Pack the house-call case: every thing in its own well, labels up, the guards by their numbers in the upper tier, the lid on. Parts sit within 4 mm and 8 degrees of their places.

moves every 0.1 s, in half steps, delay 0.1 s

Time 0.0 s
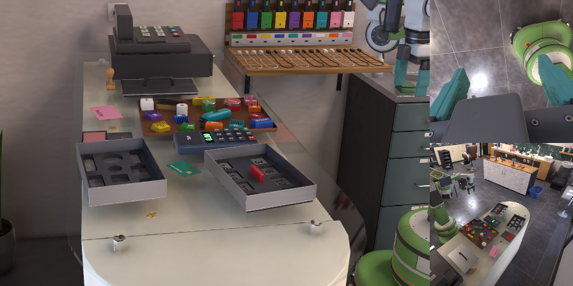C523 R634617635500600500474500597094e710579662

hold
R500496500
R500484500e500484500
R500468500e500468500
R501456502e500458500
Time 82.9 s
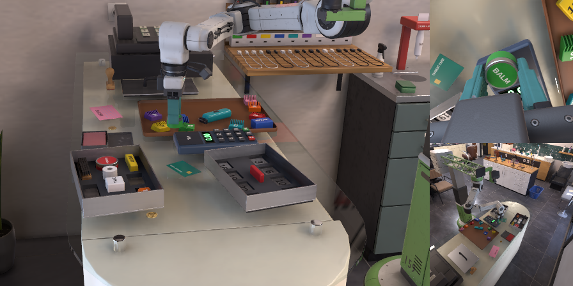C523 R474644632500600500499500600043e523585706

R460498365500438500500e412492394
R460498365498438501500e421488390
R459498366498436501500
R460498368498436501500
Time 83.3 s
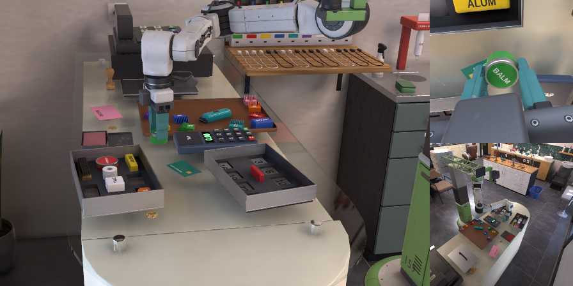C523 R465644603501600500454500589043e504583684

R461498367499438503500
R461500367499438503500e460486368
R460498365501436502500e469480361
R459498366498436501500e482486359
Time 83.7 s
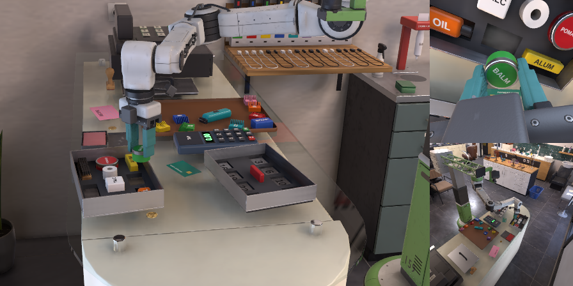C523 R457644574500600500419500558043e493582657

R461502372498440501500e494496357
R469514404499456503500e504502388
R481526440499472503500
R488532477498486501500
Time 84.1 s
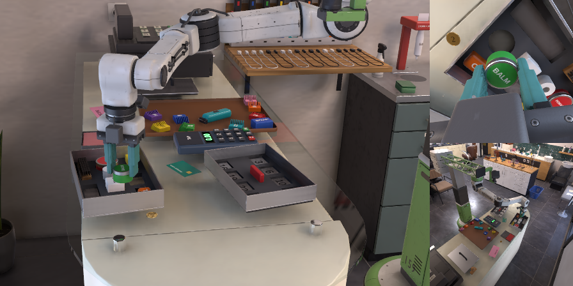C523 R450646551500600500403500524043e491580628

R495528496500496500500
R499516503
hold
hold
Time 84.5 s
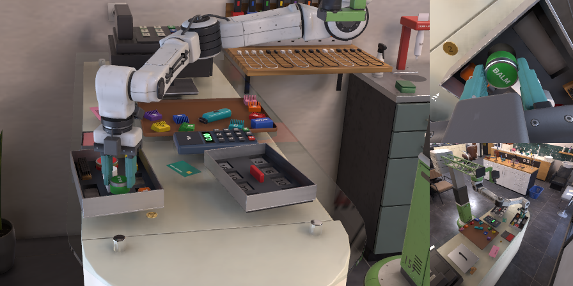C523 R450651549500600500402500520043e492583623

R500500500
R500500500
R500506500
R500514500500502500500
R500526500
R500532500
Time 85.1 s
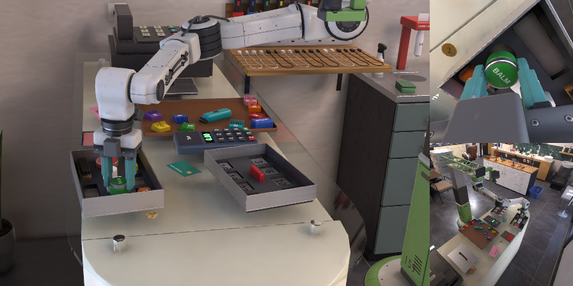C523 R449653549500600500402500521043e493584623

R500530500
R500522500
R500514500500500500510
R500506500500500500507
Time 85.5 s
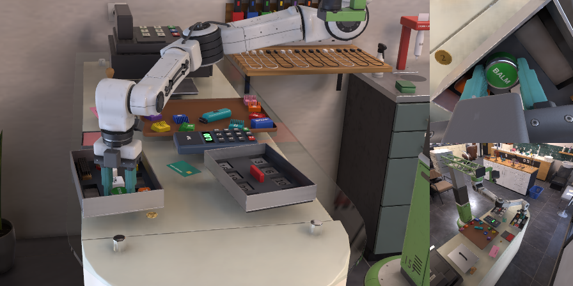C523 R449659549500600500402500521043e494587621

hold
hold
hold
hold
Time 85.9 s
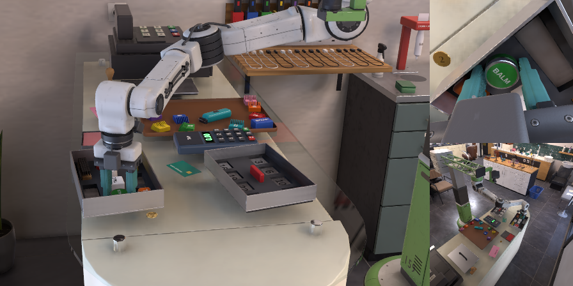C523 R449660549500600500402500521050e494588621

hold
hold
R501482502
R501462502e495476507
R500442500e493464508
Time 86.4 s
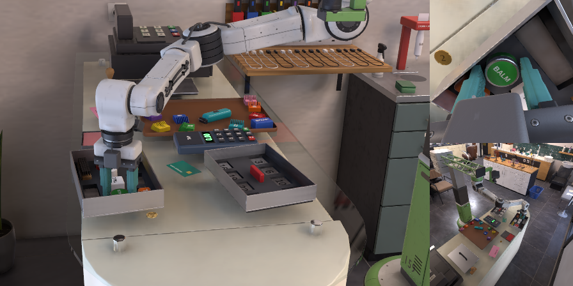C523 R449657549500600500402500521050e494587622

R501434502500500500503e493462513
R502446521500504500500e491470531
R502466548500508500500
R505484594500512500500
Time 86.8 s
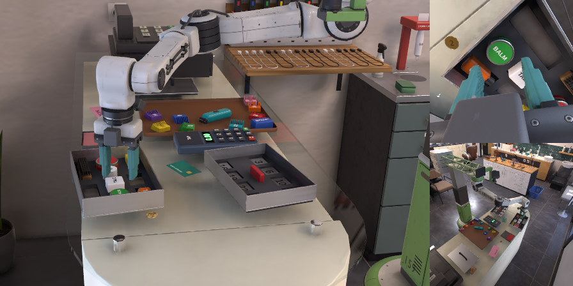C523 R449646552500600500403500523053e492580625

R511494631500518500500e501500639
R519500652500522500500e513502653
R525500651499522498500e526506648
R532500650501520497500e538502645
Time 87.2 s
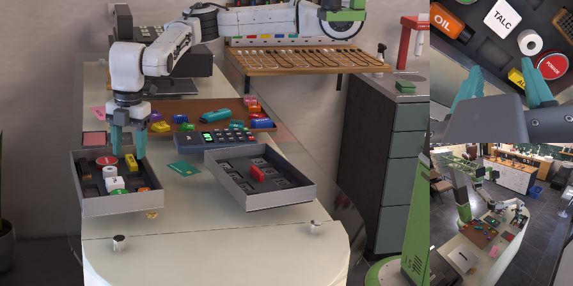C523 R452645579499600500407499536053e492580651

R537502652502520499500e548502639
R544502648502522499500e562504635
R548498646500522500500e572500627
R555500643499522498500e581498620
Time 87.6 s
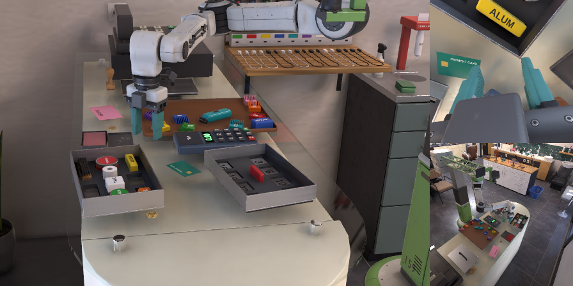C523 R460645610499600500413499550053e502581681

R560502640501522497500
R562500635502522499500
R567500632500522500500
R572500627499522498500e619494588
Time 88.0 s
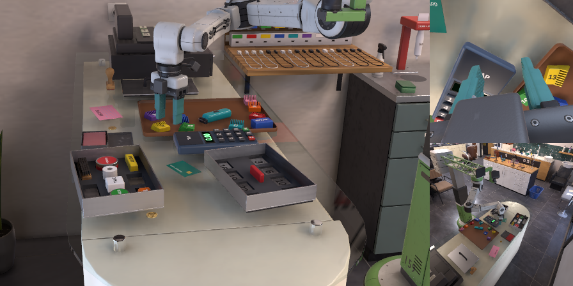C523 R473645639499600500422499563053e522581706

R574500624501522497500
R578500617502520499500
R581500616502520499500
R583498610500522500500
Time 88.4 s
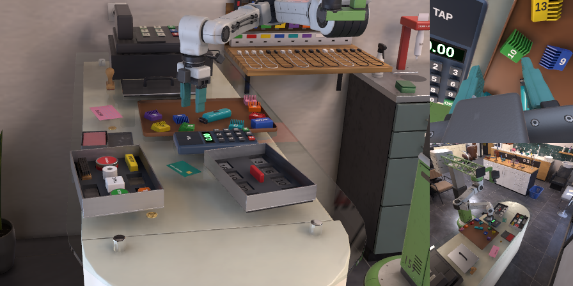C523 R489645665500600500433500574053e548580723

R585500605500522500500e636488529
R588500599500522500500e638480519
R588500594501522497500e635480510
R588498590501520497500
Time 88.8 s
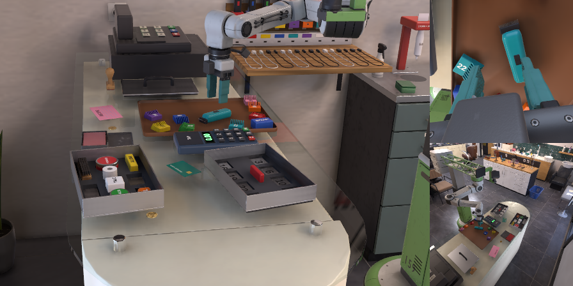C523 R507645687499600500446500584053e578578730

R588500585500520500500
R591500582500522500500
R587500574502522499500
R566500554502516499500
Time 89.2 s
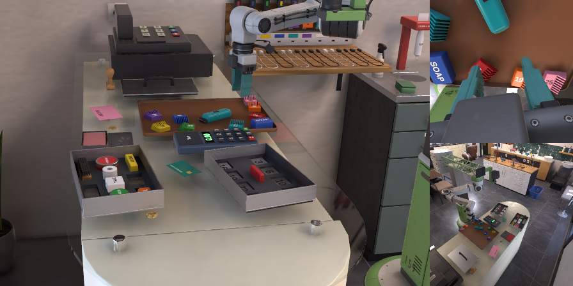C523 R526645705499600500460500591053e606575727

R540500531500508500500
R518500513499504498500
hold
hold
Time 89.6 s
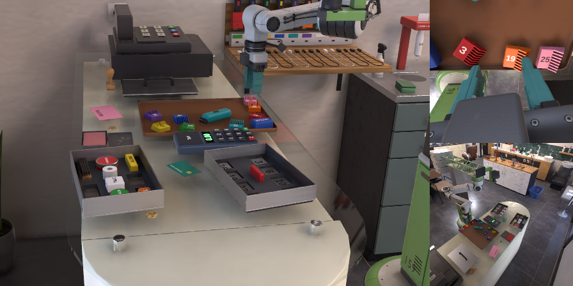C523 R534645711500600500465500594053e618574723

R500498500
hold
B500503500
B500513500
B500527501
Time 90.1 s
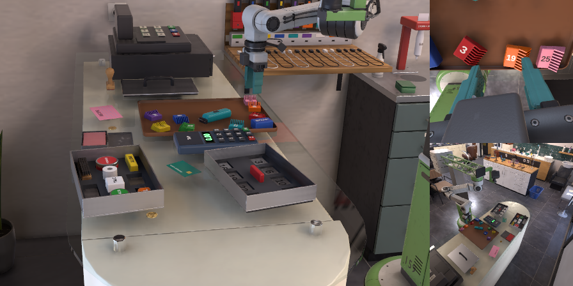C523 R534645710500600500465501594053e618574723

B500538501
B500545501
B499548502
B499546502
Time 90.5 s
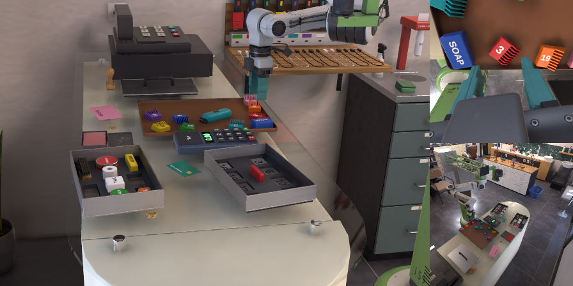C523 R537645692500600500465500594053e621574708

B500540501
B500529501
B500516501
hold
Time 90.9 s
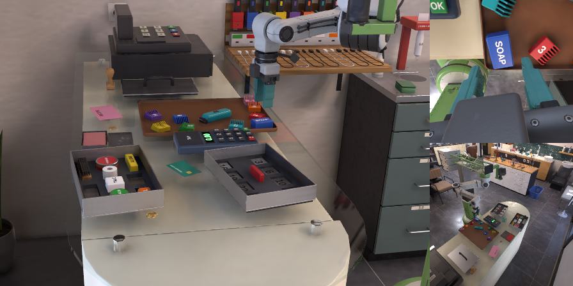C523 R540645676500600500465500594053e624574690

hold
hold
hold
R498510501
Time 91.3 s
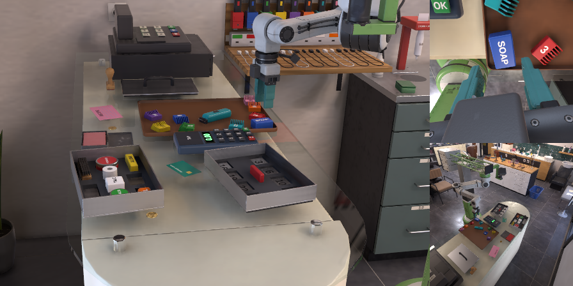C523 R540645676500600500465500594053e624574689

R499522503
R499534503
R499544503
R500550500
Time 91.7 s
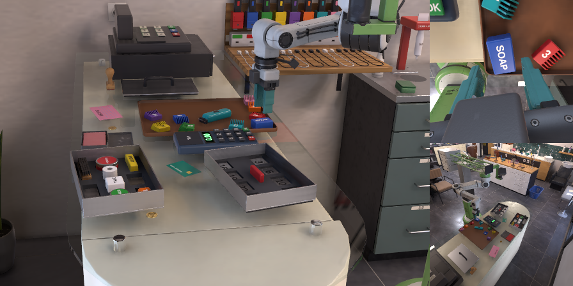C523 R540650677500600500465500594053e624577689

R500548500
R500536500
R500522500501500502481
R502510499
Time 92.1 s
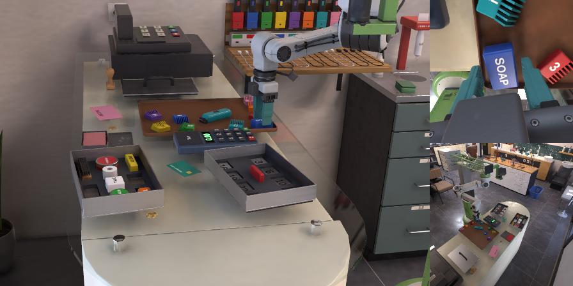C523 R539659677500600500465500593053e623584688

hold
R500500500
hold
hold
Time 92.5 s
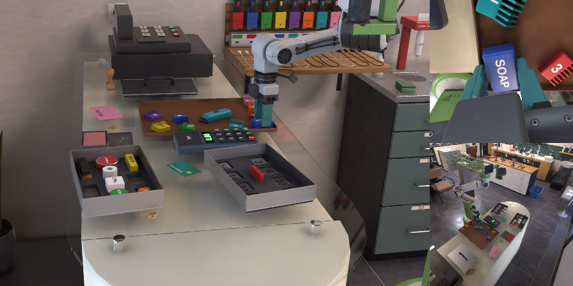C523 R540660677500600500465500594038e624585688

hold
hold
R500500500500500500495
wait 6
R500482500
R499462498
R488442486500494500500
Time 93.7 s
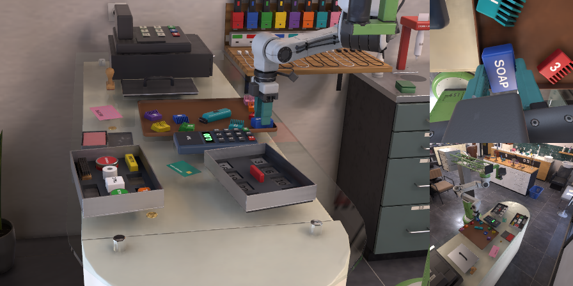C523 R540658677499600500465500594038e624584688

R471434465499484498500
R445442434499470498500
R420460406500460500500e386480532
R410480391500454500500e359496526
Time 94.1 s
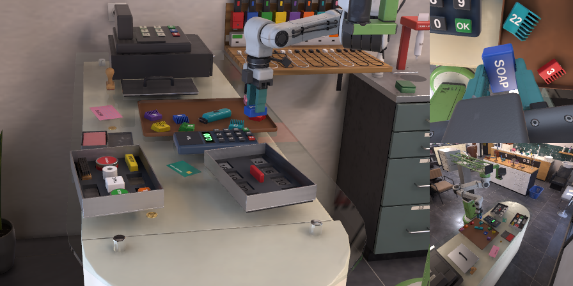C523 R531646667500600500451500587038e616577692

R406494388500452500500e350502517
R408500387498452501500
R409500389498452501500
R410498391500452500500
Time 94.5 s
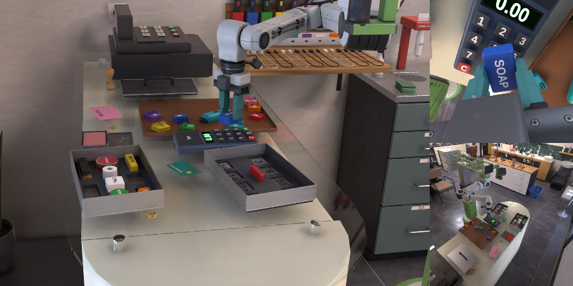C523 R512644643500600500424500565038e584577695

R408498392501452502500
R407500390499452503500
R409500389498452501500e362500435
R409498389498452501500e367492421
